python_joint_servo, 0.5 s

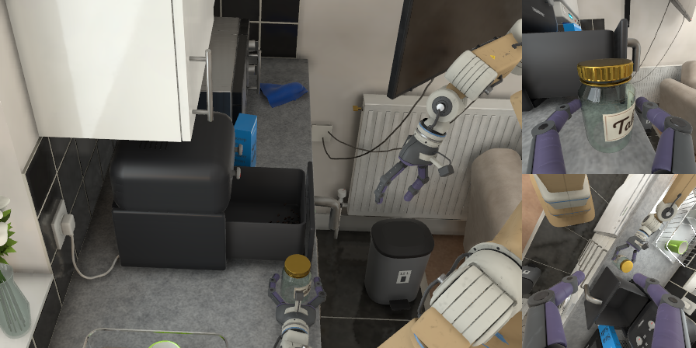R joints 111 9 -87 106 -72 11 116, 360 5 325, 11 33 -94, 22 91 34, 73, tips 0 -45 146, 0 45 146. L joints 15 23 -33 56 -21 34 103, 491 150 49, 68 -73 -9, -73 -68 -1, 81, tips 0 48 146, 0 -49 147. Torso joints 692. Camera -174 931 1256, 54 -53 -65, -68 -73 2
right.servo_j([1.935, 0.161, -1.524, 1.841, -1.248, 0.199, 2.018])
right.gripper.move(0.073)
right.move_thumb(0.000, -0.045, 0.146)
right.move_index(0.000, 0.045, 0.146)
left.servo_j([0.263, 0.395, -0.582, 0.980, -0.369, 0.601, 1.805])
left.gripper.move(0.081)
left.move_thumb(0.000, 0.048, 0.146)
left.move_index(0.000, -0.049, 0.147)
torso.move(0.692)

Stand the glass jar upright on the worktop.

right.move_index(0.000, 0.044, 0.146)
left.servo_j([0.226, 0.424, -0.566, 1.014, -0.374, 0.611, 1.807])
left.gripper.move(0.084)
left.move_thumb(0.000, 0.051, 0.146)
left.move_index(0.000, -0.050, 0.147)
